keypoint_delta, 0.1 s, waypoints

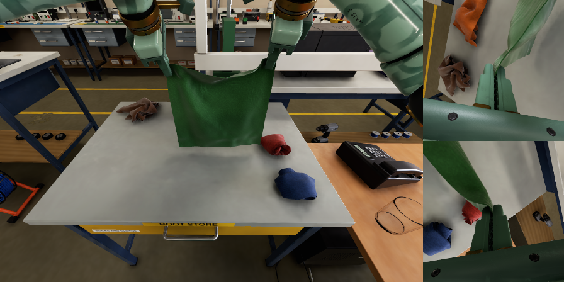R 150 135 437, 3 89 45, 21 -44 87, 2. L -116 152 436, 8 87 49, 10 48 -87, 2. Base. Head 0 43. Camera 1270, 0 68 73, 100 0 0

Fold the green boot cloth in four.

R506509516500497507492500500 L506489519482500502485504495 B500500500
